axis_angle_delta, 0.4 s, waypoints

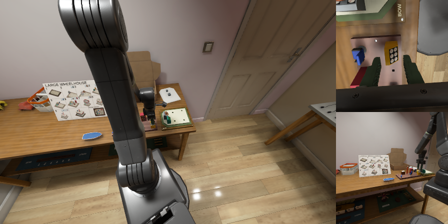R 347 -176 101, 0 0 -100, -94 33 0, 39. Base. Camera -102 -39 716, 57 -33 -76, -50 -87 0

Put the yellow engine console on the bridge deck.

position: 0.1 0.1 -5.4; rotation: 0.12 -0.03 -0.99 1.6
